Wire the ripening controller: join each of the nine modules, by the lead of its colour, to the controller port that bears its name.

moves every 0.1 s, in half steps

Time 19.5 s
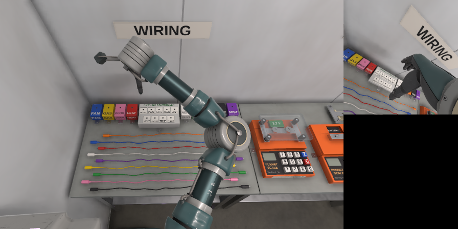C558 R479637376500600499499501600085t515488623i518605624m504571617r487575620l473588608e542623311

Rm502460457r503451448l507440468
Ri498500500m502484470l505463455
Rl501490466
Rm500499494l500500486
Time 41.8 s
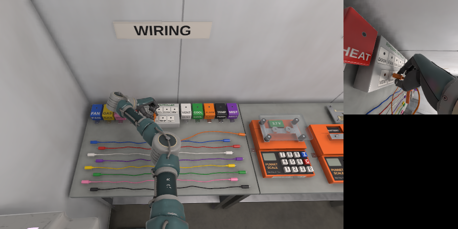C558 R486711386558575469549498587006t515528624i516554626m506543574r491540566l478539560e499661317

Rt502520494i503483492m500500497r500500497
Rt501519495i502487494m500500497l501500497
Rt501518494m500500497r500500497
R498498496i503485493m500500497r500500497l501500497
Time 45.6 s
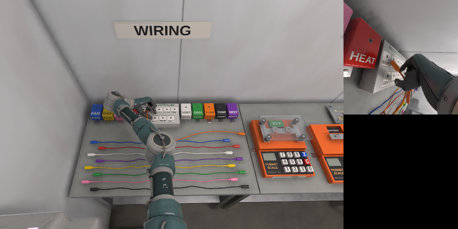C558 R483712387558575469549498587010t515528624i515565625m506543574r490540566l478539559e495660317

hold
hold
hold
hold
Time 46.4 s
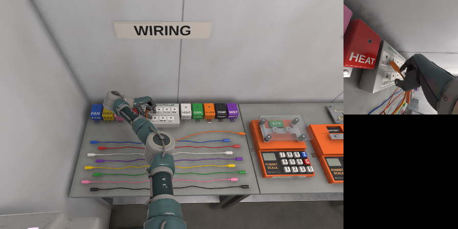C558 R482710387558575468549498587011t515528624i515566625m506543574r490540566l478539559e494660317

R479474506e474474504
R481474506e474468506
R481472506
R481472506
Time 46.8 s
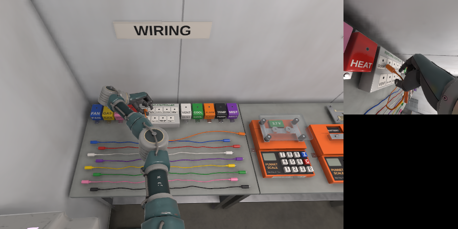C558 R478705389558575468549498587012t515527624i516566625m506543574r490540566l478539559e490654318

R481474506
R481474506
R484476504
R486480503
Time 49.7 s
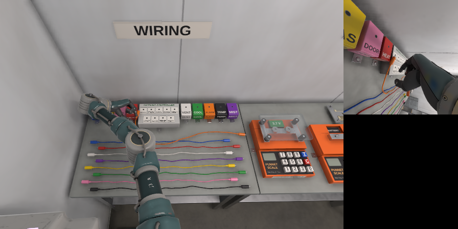C558 R460706379558575468549498587012t515527624i516566625m506543574r490540566l478539559e480654316

hold
R502498499
hold
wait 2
R500498496501486497500
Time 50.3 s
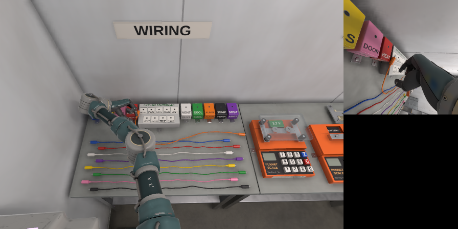C558 R460706379558575468549498587012t515527624i516566625m506543574r490540566l478539559e480654316

R502496495502472495500
R504498494504464494500
R501500493502462495500
R500502494501460493500e551494507
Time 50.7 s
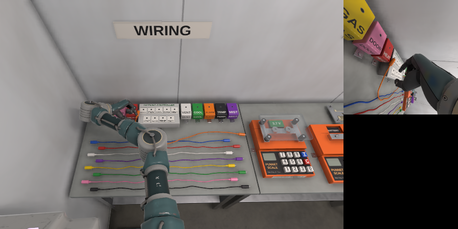C558 R461706379567573485527495596012t515527624i516566625m506543574r490540566l478539559e491656318

R500502494501460493500
R500500494502462495500
R500500494502462495500
R500500496504462494500
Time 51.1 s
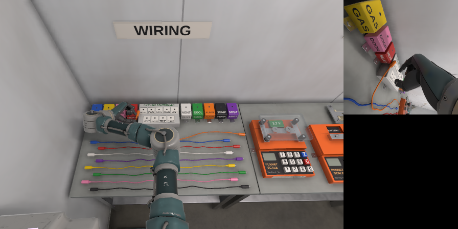C558 R461706379572570506498493600012t515527624i516566625m506543574r490540566l478539559e501654319

R502502495503460492500
R501502493501460493500
R501502493501462493500
R502502495502462495500
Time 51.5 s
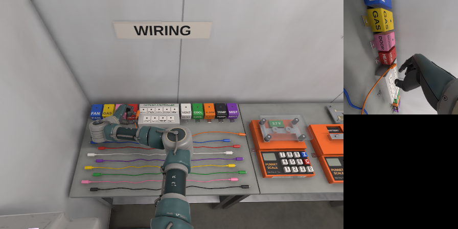C558 R462706378570566527470493595012t515527624i516566625m506543574r490540566l478539559e512653319

R502504495502462495500e548484496
R502502495504460494500
R502502495503460492500
R502504495501462493500
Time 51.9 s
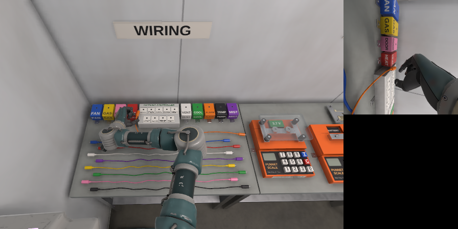C558 R462707378562562548444493582012t515527624i516566625m506543574r490540566l478539559e522650317

R502502495502462495500
R503500497502460495500e549480488
R505502496501460493500
R505502496501460493500
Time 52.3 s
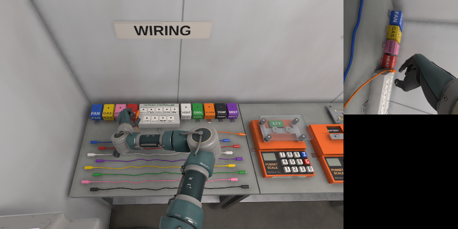C558 R463708378549559565422495563012t515527624i516566625m506543574r490540566l478539559e532646315

R505504496502460495500
R506504498504462494500e541484483
R504502498504462494500
R502502499501464493500
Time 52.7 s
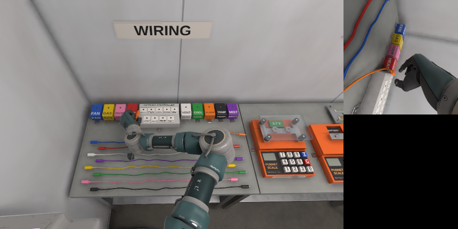C558 R463708379531555577408498538012t515527624i516566625m506543574r490540566l478539559e541643311

R504506498500468496500
R503502501501480497500
hold
hold
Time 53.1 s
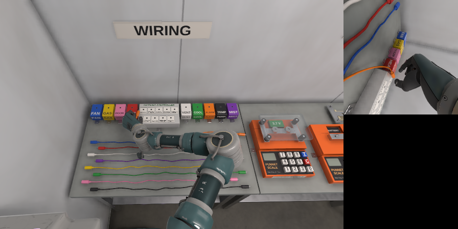C558 R464709379520554581403500524012t515527624i516566625m506543574r490540566l478539559e545642309

R497500497500500500500
R498500501
R495506515
R492512533498500501500
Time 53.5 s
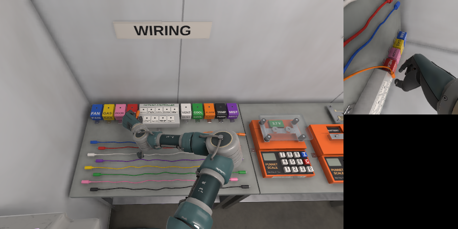C558 R463710380520555581403500524012t515527624i516566625m506543574r490540566l478539559e544642309

R493522540
R495528535498500501500
R500528522e483514507
R501520513e487510505
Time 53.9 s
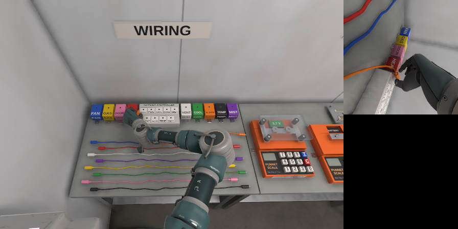C558 R463715387520556581403500524012t515527624i516566625m506543574r490540566l478539559e540645311

R500510504e497510499
Re501508497
R499504498
hold
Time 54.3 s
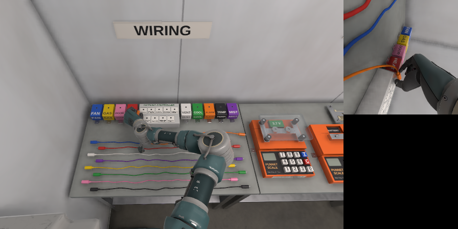C558 R463716388520556581403500524012t514527624i515566625m506543574r490540566l478539559e539646311

Rt501503500i500498500
R499502498t501505500i500496500
R499500498i500495500
Rt501505500i501495500
Rt501504500i501494500
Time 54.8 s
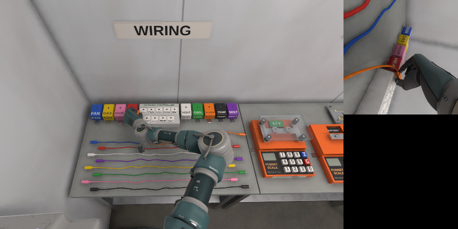C558 R463716389520556581403500524006t515532624i515563626m506543574r490540566l478539559e539646311

Rt501504500i501494500
Rt500505500i501493500
Rt500501500i500496499
Rt501512496i502485495m500500499r500500498l501500499
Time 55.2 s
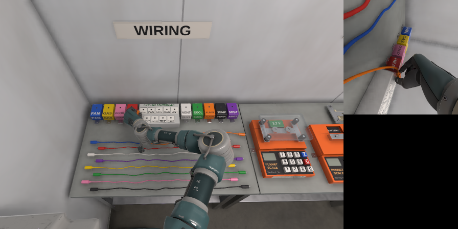C558 R463716388519556581403500523003t515533625i515560627m506543574r490540566l478539559e539646311

Rt503524490i505475488m500500497r500500497l501500497
Rt504531486i506469484
Rm500500497r500500497l501500497
Ri506469484m500500497r500500497
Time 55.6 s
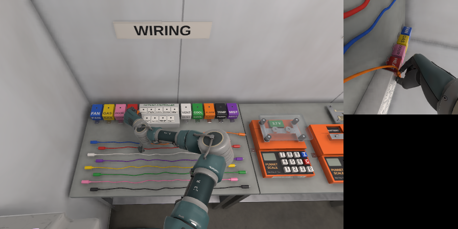C558 R463716389519556581403500524001t515535624i516559626m506543571r490540563l479539556e539646311

Rm500500497r500500497l500500498
Rm500500497r500500497l500500498e506520493
Re518546480
Rm500500497r500501497l500501498e519562473
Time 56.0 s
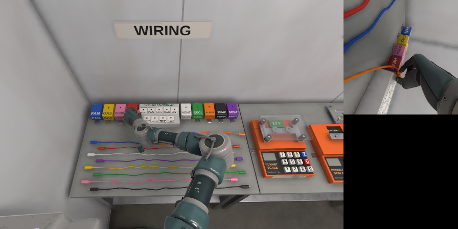C558 R463716389520556581403500524001t515535624i516559626m507544568r491540559l479539554e541650310

Re515564472
Rm500500497e510562472
R501502497r499501499l500501499e507564469
Re502562469
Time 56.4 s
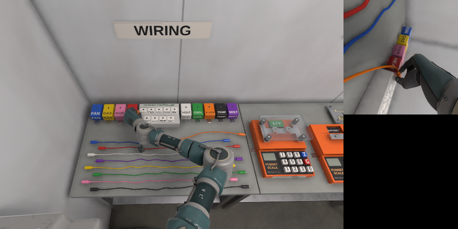C558 R463716389519556581403500523001t515535624i516559626m507544564r490541557l479540552e543663304

Rm500501498r499501499l500501499e498562468
Re493562468
R501504497e488562466
Rr500501499e484562466
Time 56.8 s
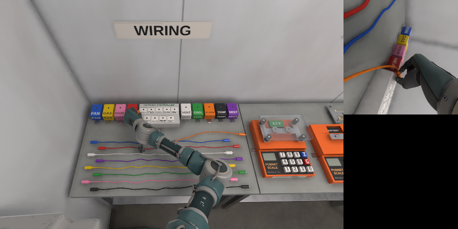C558 R463716389519555581403500523001t515536624i516559626m507545563r490542556l478541551e542676297

R501504497497500499500e479562463
Re472562464
Re468560464
R502504495e463558463
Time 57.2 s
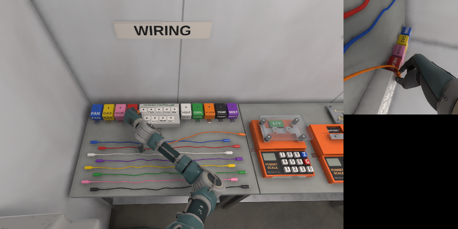C558 R463715389519556581403500523001t515536624i516559626m507545562r490542556l478541551e537688290

R503488497e476534478
R503466497
R506444498493504505500t504528488i505471486r500501500
R509440496481508512500t503520492i504478491m500501500l500501500
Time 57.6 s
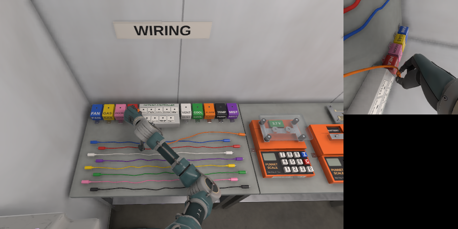C558 R464710388519558579403499524001t515535624i516559626m507545562r490543556l478541551e534691288

R512448497472510516500t502514495i502485494r500501499
R514458497469510519500
R514468497469510519500
R516474498469510519500i503484495
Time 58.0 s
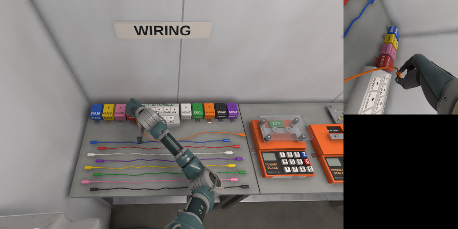C558 R467701387516575564406492532002t515535624i516559626m507546562r490543555l478542551e536685293

R518480497469510519500
R520482496469510519500
R520484496467510520500
R519484499467510520500
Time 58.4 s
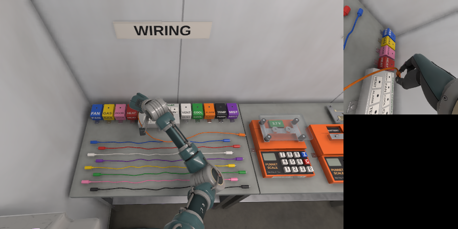C558 R471698386508590544410487541002t515535624i517559626m507546562r490543555l478542551e537681296

R518488497469510519500
R518490497469510519500
R520490496469512519500
R520492496469510519500
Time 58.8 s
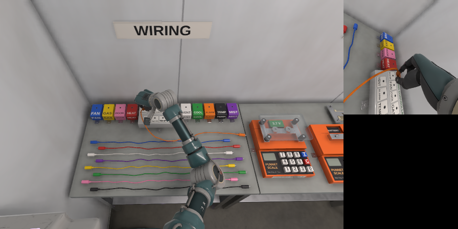C558 R474697386498597525415485550002t515535624i517559626m507546562r490543555l478542551e537679298

R521494498469510519500
R521496498467510520500
R520498496467510520500
R518500497469510519500
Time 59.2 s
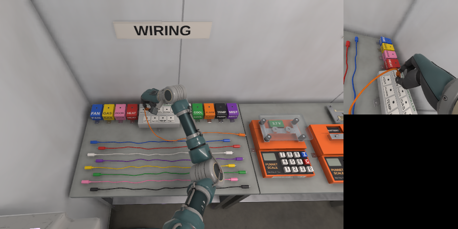C558 R479696384482598500422486561002t515535624i517559626m507546562r490543555l478542551e536677300

R519500499469510519500
R517502499469510519500
R517506499469510519500
R517508499469512519500
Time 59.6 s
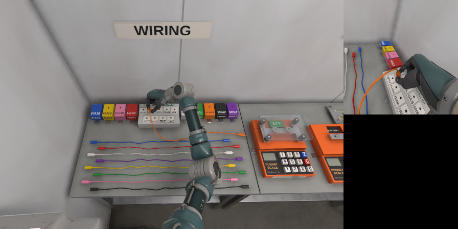C558 R483696384467592480428490569002t515535624i517559626m507546562r490543555l478542551e534675302

R517512499469512519500
R513514501469510519500
R512522502469508519500
R510530504469510519500
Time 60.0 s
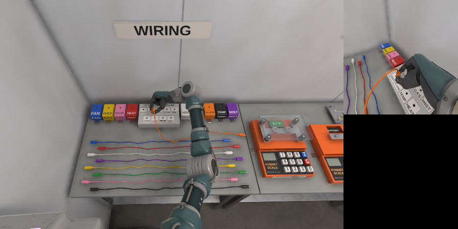C558 R486699384452580463435497576002t515535624i517559626m507546562r490543555l478542551e532674304

R506534504479508513500
R502530504490504506500
R499518503
hold
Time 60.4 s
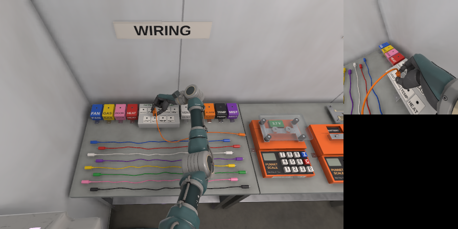C558 R487705385445572457438501579002t515535624i517559626m507546562r490543555l478542551e528673307

hold
Rt503514496
R498500496
R499506498
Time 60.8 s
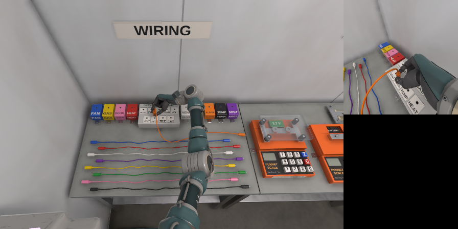C558 R487705385446572457438500579003t516534624i517559626m507546562r490543555l478542551e528673307

R500512500501500497500
R498514501
R497514499502500499500
R498512496502500499500
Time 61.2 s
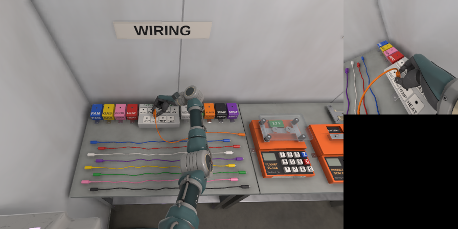C558 R487708386446573457438501579003t516534625i517559626m507546562r490543555l478542551e527672307

R498510496
R498508496
R497510497
hold
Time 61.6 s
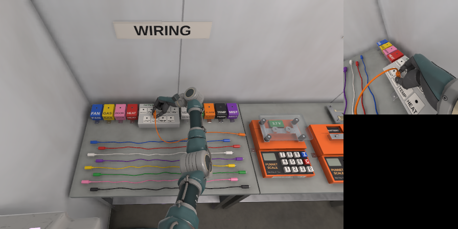C558 R487711386447573458438500579003t516534625i517559626m507546562r490543555l478542551e527673307

R498502496
hold
hold
hold
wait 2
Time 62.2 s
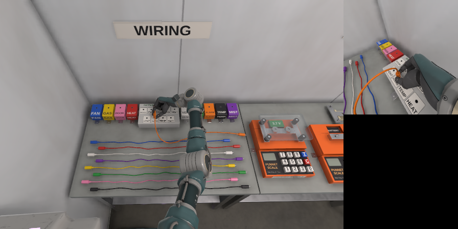C558 R487711386446573458438500579003t517534625i517559626m507546562r490543555l478542551e526673307

R498502494
hold
R498502496t501516494i502483493
Rt501519493i502480492
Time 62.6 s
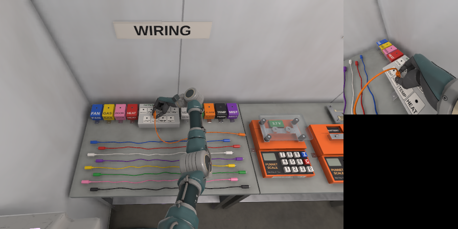C558 R487711386446573458438500579002t517535624i516559626m507546562r490543555l478542551e526673307

Rt502522491i504477490
Rt502525490i505474489
hold
Rt503527488i506471486
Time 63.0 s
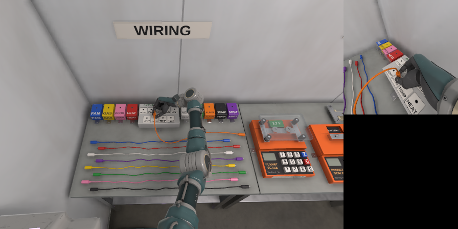C558 R487711386446573458438500579002t516535624i516559626m507546562r490543555l478542551e526673307

R498498494t503530486i506469484
R497498497
R495498498
R493498499t503524490i505474488
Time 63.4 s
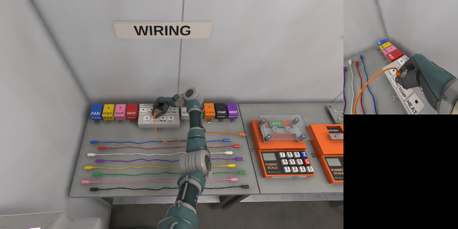C558 R487711386447573458438500579002t516535624i516558626m507546562r490543555l478542551e526673307

R493500499t502516494i503482493
R495502498t501514495i503485494
Rt501517494i503482493
Rt500521492i503479491
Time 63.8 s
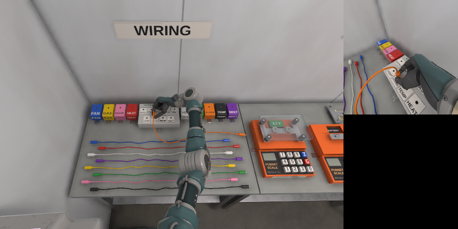C558 R486712386447573458438500579002t517534624i516558626m507546562r490543555l478542551e526672307

R498500496t501524491i504476490
Rt501527489i505474488
Rt502531486i506470485
R500500494
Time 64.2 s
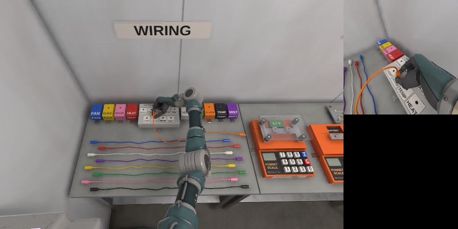C558 R486712386447573458438500579002t517535624i516558626m507546562r490543555l478542551e526672308

R500502494
R500504494i506469484
R500508494
R500510494
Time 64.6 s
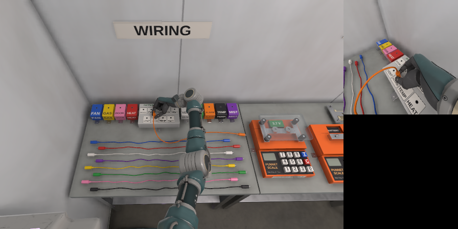C558 R487712386446573458438500579002t517535624i516558626m507546562r490543555l478542551e526673307

R500510494
Rt501529487
hold
hold
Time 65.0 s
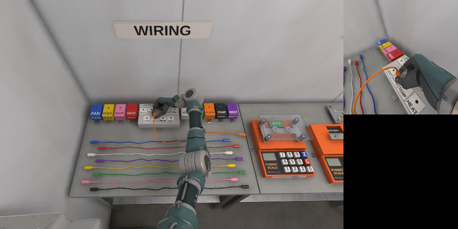C558 R487712386446573458438500579002t517535624i516558626m507546562r490543555l478542551e526673307

R499512492
R499516492
R501518491
R501522491
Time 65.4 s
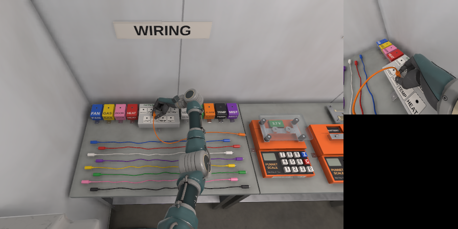C558 R487713386446573458438499579002t516535624i516558626m507546562r490543555l478542551e526673307

R501524491
R501522491
R500522489
Rt502529487
hold
